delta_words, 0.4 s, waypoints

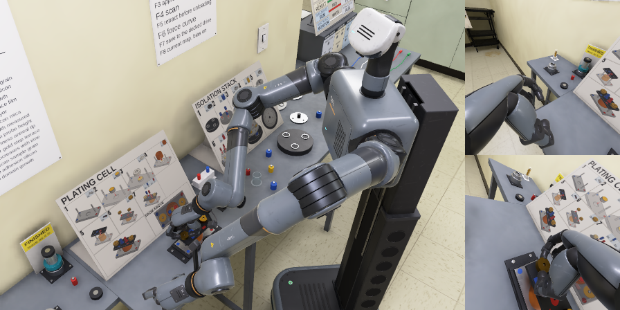R -151 1111 852, 0 100 0, -100 0 4, 10, tips 16 27 107, 25 63 108, 6 44 70, -13 41 61. L -180 1038 627, -28 77 58, 82 -12 56, 23, tips 17 -19 108, 26 -73 109, 6 -44 75, -13 -41 67. Base. Camera 1167, 0 67 75, 100 0 0

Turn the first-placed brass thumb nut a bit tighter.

R right 2 cw 15 close 10t504518492i498483490m500500497r500501496 L left 1 open 1t500500500i500500500m500499500r500500500 B500500500
